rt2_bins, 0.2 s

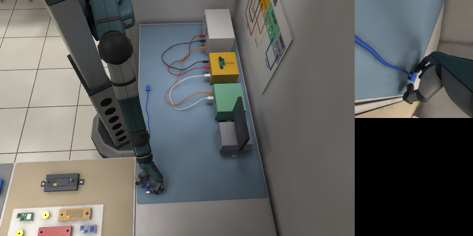R -142 -621 4, -67 -32 -67, 53 -84 -12, 22, tips 17 21 107, 17 73 107, 6 44 74. Base. Camera -171 -873 1076, 26 39 -88, 85 -53 1

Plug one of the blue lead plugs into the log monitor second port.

0 128 128 127 128 128 128 195 128 128 128 128 128 128 128 128 128 128 128 128
